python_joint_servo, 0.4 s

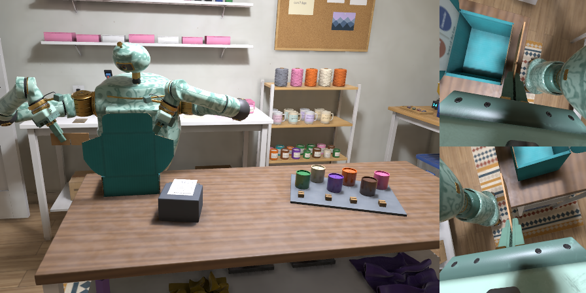R joints 90 68 -49 116 -103 116 -75, 433 -253 152, 1 47 -88, 100 -1 0, 2. L joints 107 41 -71 115 -103 96 -42, 450 71 147, 1 -47 -88, -100 -1 -1, 2. Torso joints 198. Base. Camera 1710 128 528, -94 15 -31, 15 99 2
right.servo_j([1.574, 1.181, -0.858, 2.031, -1.803, 2.032, -1.307])
right.gripper.move(0.002)
left.servo_j([1.862, 0.721, -1.234, 2.015, -1.789, 1.680, -0.740])
left.gripper.move(0.002)
torso.move(0.198)
base.move(0.000, 0.000, 0.000)

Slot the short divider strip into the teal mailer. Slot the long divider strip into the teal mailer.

right.gripper.move(0.000)
left.servo_j([1.863, 0.688, -1.251, 1.953, -1.798, 1.677, -0.772])
left.gripper.move(0.000)
